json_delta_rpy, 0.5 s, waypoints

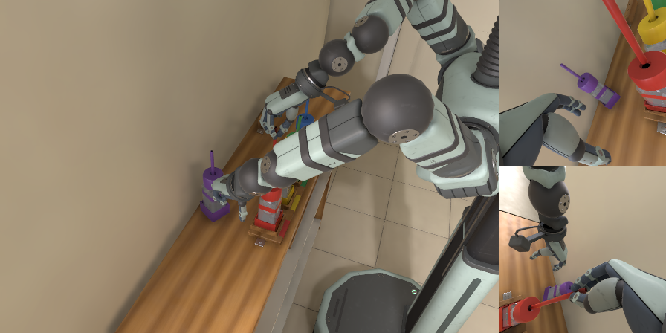R 441 192 321, 8 0 -100, 86 50 7, 0, tips 13 34 104, 20 45 105, 5 47 105, -8 35 51. L 502 304 171, 1 0 -100, -87 49 -1, 70, tips 13 2 105, 20 -81 106, 5 -81 106, -8 -34 55. Base. Camera 245 875 875, 26 -69 -68, -93 -37 2

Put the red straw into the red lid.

{"right": {"position": {"x": 0.0, "y": 0.8, "z": -10.1}, "rotation": {"roll": 0.0, "pitch": -0.2, "yaw": 0.0}, "thumb": {"thumb_x": -0.1, "thumb_y": 4.7, "thumb_z": -1.5}, "index": {"index_x": -1.1, "index_y": -2.0, "index_z": -0.8}, "middle": {"middle_x": -0.1, "middle_y": -2.3, "middle_z": -1.0}, "ring": {"ring_x": 0.0, "ring_y": 0.1, "ring_z": 0.0}}, "left": {"position": {"x": -0.6, "y": 0.1, "z": 0.3}, "thumb": {"thumb_x": -0.2, "thumb_y": 0.0, "thumb_z": 0.0}, "index": {"index_x": 0.0, "index_y": -0.1, "index_z": 0.0}, "middle": {"middle_x": -0.1, "middle_y": -0.7, "middle_z": -0.1}, "ring": {"ring_x": 0.0, "ring_y": 0.0, "ring_z": 0.1}}}
